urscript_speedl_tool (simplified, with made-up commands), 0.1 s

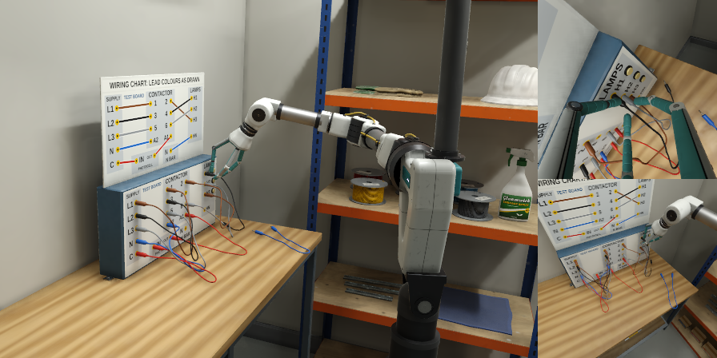R -173 450 1862, -53 82 21, 77 57 -29, 28, tips 0 -20 199, 18 10 200, -18 11 200. Base. Camera 1525, 1 24 97, 100 -5 0

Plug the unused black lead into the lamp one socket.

speedl(in_tool([0.110, 0.073, -0.011, 0.03, 0.03, 0.09]), a=5)
rq_move(215)
set_thumb([0.000, -0.001, -0.009])
set_index([0.000, 0.000, 0.000])
set_middle([0.000, 0.000, 0.000])
set_base([0.000, 0.000, 0.00])
